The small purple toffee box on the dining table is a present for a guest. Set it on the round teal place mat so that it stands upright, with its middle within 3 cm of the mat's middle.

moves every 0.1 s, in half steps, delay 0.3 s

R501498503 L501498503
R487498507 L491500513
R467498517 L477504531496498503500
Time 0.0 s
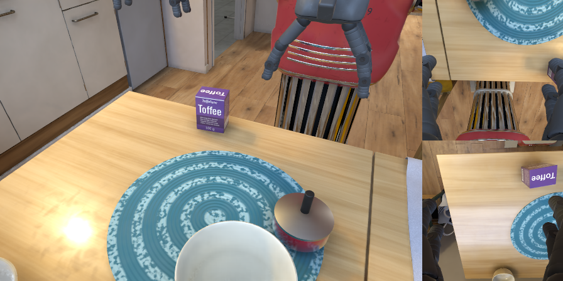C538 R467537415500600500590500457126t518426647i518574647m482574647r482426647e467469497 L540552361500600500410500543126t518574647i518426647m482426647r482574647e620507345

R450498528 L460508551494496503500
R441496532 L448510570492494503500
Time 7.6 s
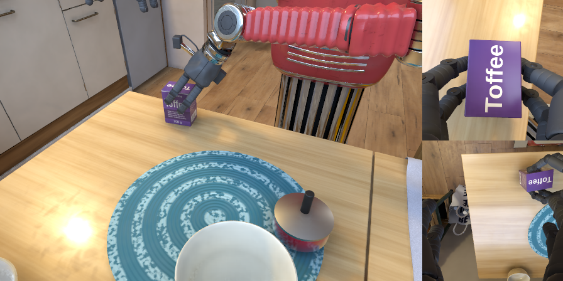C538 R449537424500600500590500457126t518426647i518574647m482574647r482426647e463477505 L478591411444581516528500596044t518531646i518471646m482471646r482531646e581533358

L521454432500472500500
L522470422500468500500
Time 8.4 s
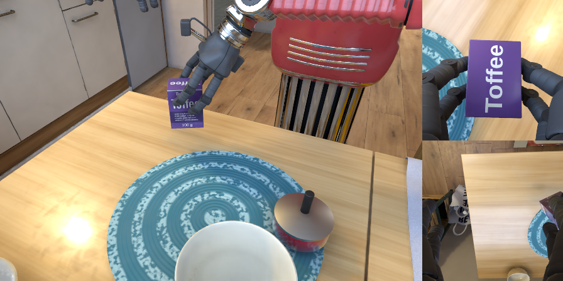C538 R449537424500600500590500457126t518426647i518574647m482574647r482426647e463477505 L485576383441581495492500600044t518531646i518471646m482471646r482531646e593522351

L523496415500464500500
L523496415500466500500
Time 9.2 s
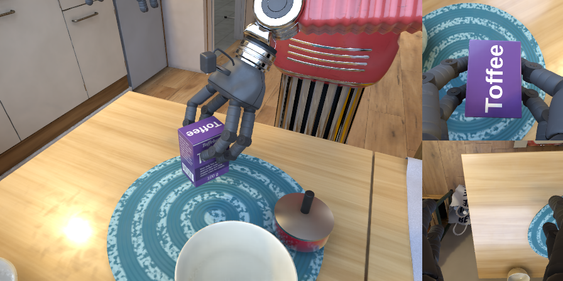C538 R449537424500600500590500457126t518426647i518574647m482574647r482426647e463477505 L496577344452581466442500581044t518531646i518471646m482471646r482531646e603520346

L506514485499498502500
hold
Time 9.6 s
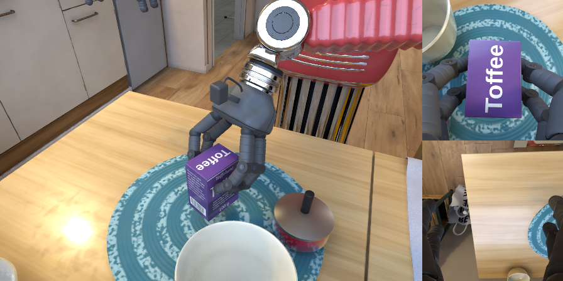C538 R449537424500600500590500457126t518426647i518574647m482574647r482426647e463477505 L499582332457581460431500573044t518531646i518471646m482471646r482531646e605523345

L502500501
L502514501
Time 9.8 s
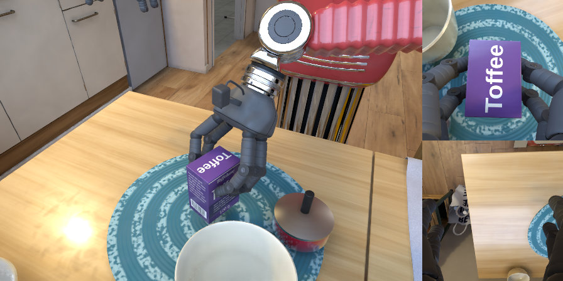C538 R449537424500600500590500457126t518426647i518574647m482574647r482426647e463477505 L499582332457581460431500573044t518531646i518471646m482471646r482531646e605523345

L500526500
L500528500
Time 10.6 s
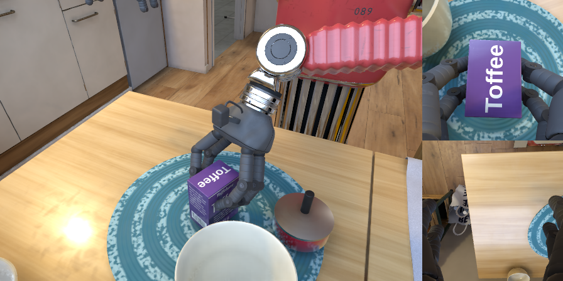C538 R449537424500600500590500457126t518426647i518574647m482574647r482426647e463477505 L499590332457581460431500573044t518531646i518471646m482471646r482531646e605528345

hold
hold
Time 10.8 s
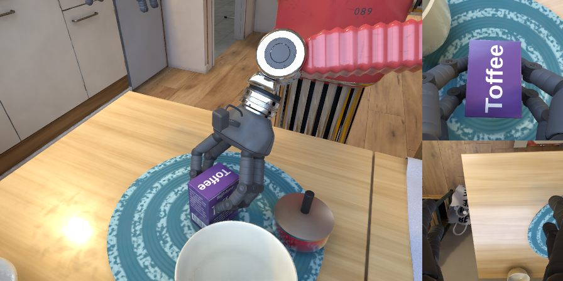C538 R449537424500600500590500457126t518426647i518574647m482574647r482426647e463477505 L499591332457581460431500573044t518531646i518471646m482471646r482531646e605528345

Lt500493499i500511498m500510498r500489498
L502498501t500500501i500501500m500501500r500499500
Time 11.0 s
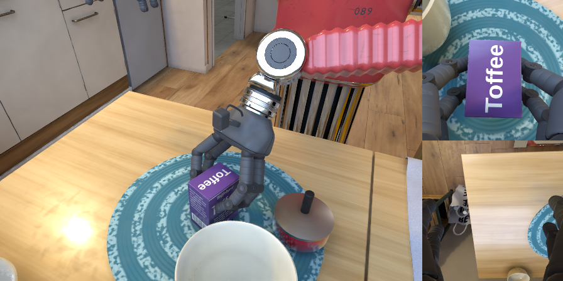C538 R449537424500600500590500457126t518426647i518574647m482574647r482426647e463477505 L499591332457581460431500573044t518531646i518471646m482471646r482531646e605528345

Lt500501500i500499500m500499500r500501500
hold
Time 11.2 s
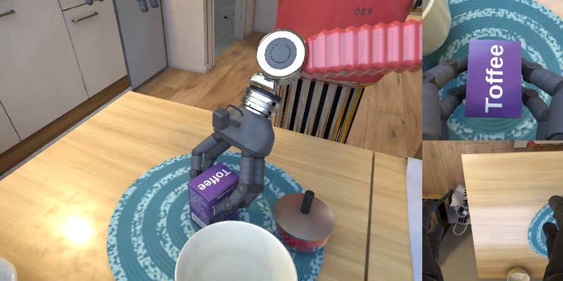C538 R449537424500600500590500457126t518426647i518574647m482574647r482426647e463477505 L499591332457581460431500573044t518531646i518471646m482471646r482531646e605528345

Lt500500499i500499500m500499500r500500499
Lt500501500r500501500
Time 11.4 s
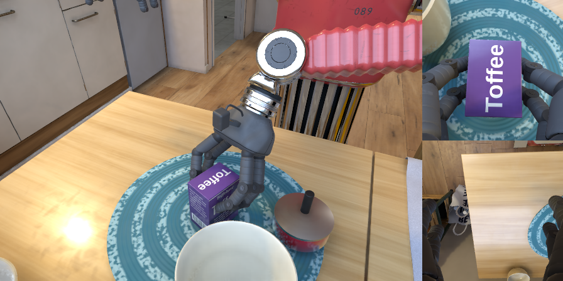C538 R449537424500600500590500457126t518426647i518574647m482574647r482426647e463477505 L499590332457581460431500573047t518533647i518470646m482470646r482532647e605528345

Lt500504500i500495500m500495500r500504500
L499494502t500509500i500490500m500490500r500509500
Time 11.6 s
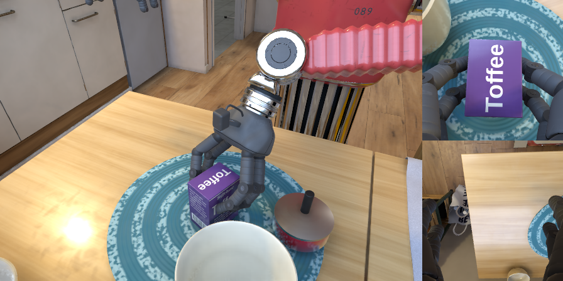C538 R449537424500600500590500457126t518426647i518574647m482574647r482426647e463477505 L499591332457581460431500573048t518533646i518469646m482469646r482533646e605528345

L503480504t500512500i500487500m500488500r500511500
L507462508t500511500i500488500m500488500r500511500
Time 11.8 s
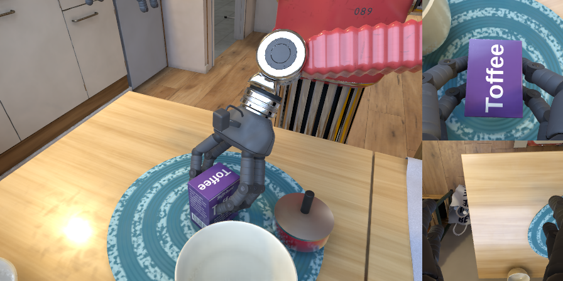C538 R449537424500600500590500457126t518426647i518574647m482574647r482426647e463477505 L499591332457581460431500573049t518534646i518469646m482468646r482534646e605528345

L512440511t500505500r500507500
L515422515
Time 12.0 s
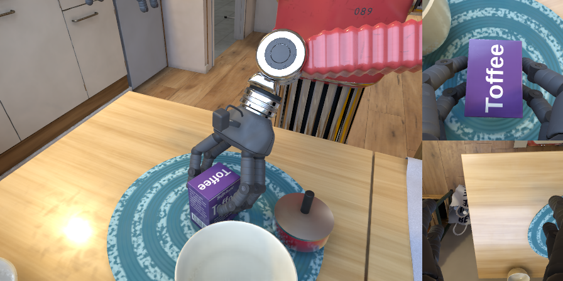C538 R449537424500600500590500457126t518426647i518574647m482574647r482426647e463477505 L499589332457581460431500573064t518542646i518461646m482461647r482540646e605528345

L516412517i500498500
L516414517e516448504
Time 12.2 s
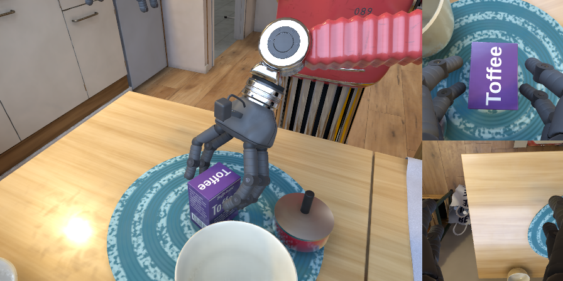C538 R449537424500600500590500457126t518426647i518574647m482574647r482426647e463477505 L500586333457581460431500573075t518546646i518456647m482456647r482545646e606526345

L514428512
L509444509
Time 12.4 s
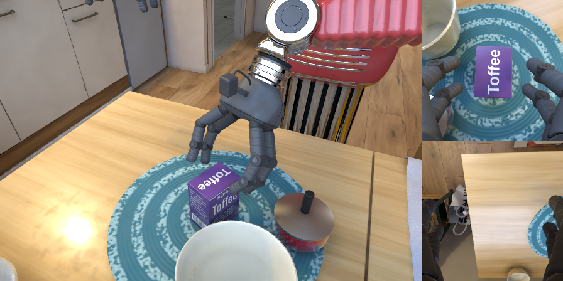C538 R449537424500600500590500457126t518426647i518574647m482574647r482426647e463477505 L502577335457581460431500573077t518547646i518454646m482454647r482547646e608522345

L505470507
hold
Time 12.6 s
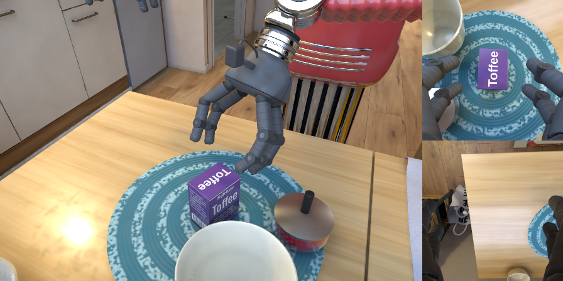C538 R449537424500600500590500457126t518426647i518574647m482574647r482426647e463477505 L504568336457580459431500573077t518547646i518453646m482453646r482547646e609516345

hold
L500498500
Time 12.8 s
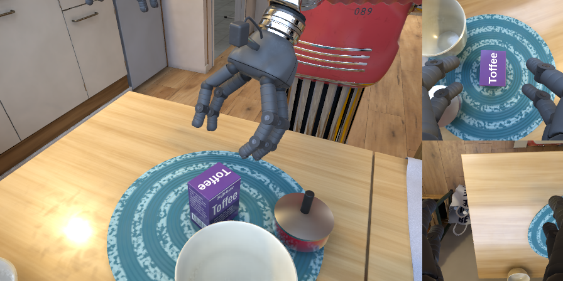C538 R449537424500600500590500457126t518426647i518574647m482574647r482426647e463477505 L505563337457581460431500573077t518547646i518453646m482453646r482547646e611512345

hold
hold
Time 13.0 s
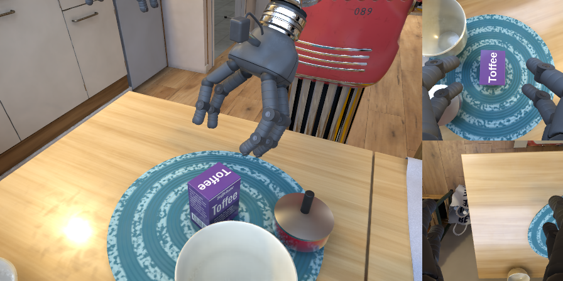C538 R449537424500600500590500457126t518426647i518574647m482574647r482426647e463477505 L505563337457581460431500573077t518547646i518453646m482453646r482547646e611512345

hold
hold
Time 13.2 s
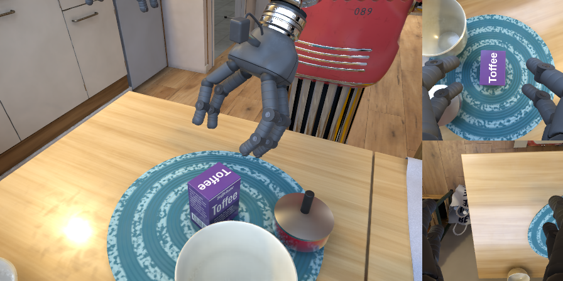C538 R449537424500600500590500457126t518426647i518574647m482574647r482426647e463477505 L505563337457581460431500573077t518547646i518453646m482453646r482547646e611512345

hold
hold
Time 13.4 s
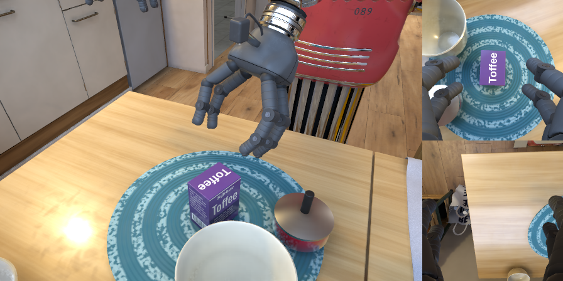C538 R449537424500600500590500457126t518426647i518574647m482574647r482426647e463477505 L505563337457581460431500573077t518547646i518453646m482453646r482547646e611512345

hold
hold
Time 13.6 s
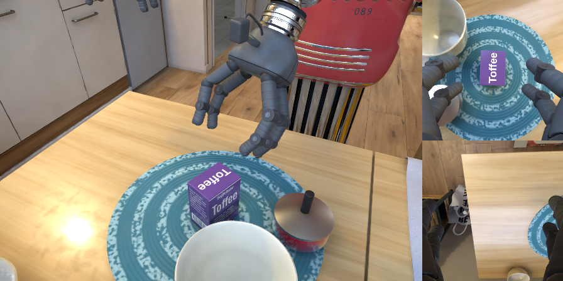C538 R449537424500600500590500457126t518426647i518574647m482574647r482426647e463477505 L505563337457581460431500573077t518547646i518453646m482453646r482547646e611512345

hold
hold
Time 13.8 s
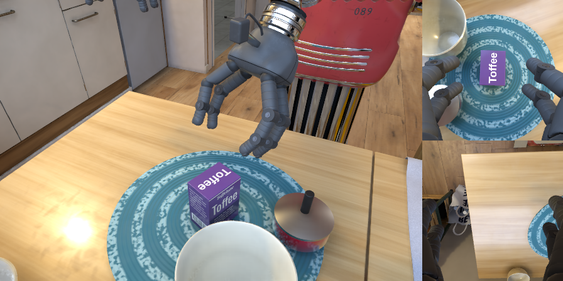C538 R449537424500600500590500457126t518426647i518574647m482574647r482426647e463477505 L505563337457581460431500573077t518547646i518453646m482453646r482547646e611512345

hold
hold
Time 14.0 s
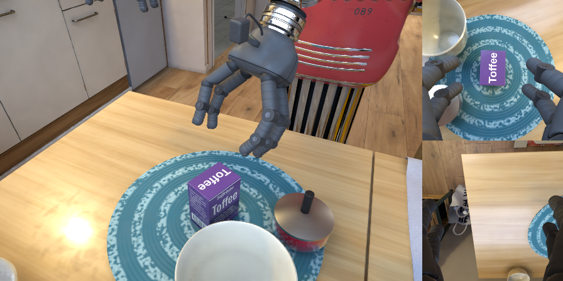C538 R449537424500600500590500457126t518426647i518574647m482574647r482426647e463477505 L505563337457581460431500573077t518547646i518453646m482453646r482547646e611512345

hold
hold
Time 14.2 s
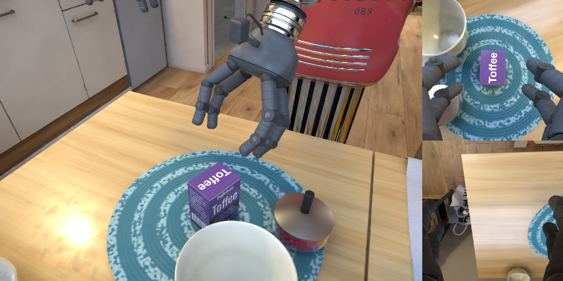C538 R449537424500600500590500457126t518426647i518574647m482574647r482426647e463477505 L505563337457581460431500573077t518547646i518453646m482453646r482547646e611512345

hold
hold
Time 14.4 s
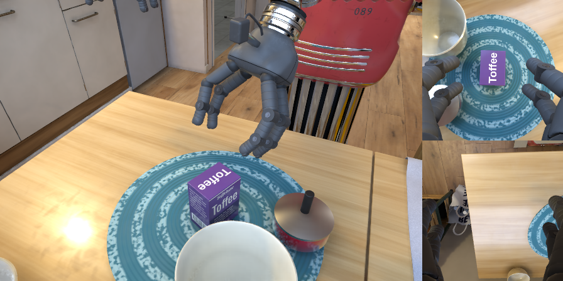C538 R449537424500600500590500457126t518426647i518574647m482574647r482426647e463477505 L505563337457581460431500573077t518547646i518453646m482453646r482547646e611512345

done
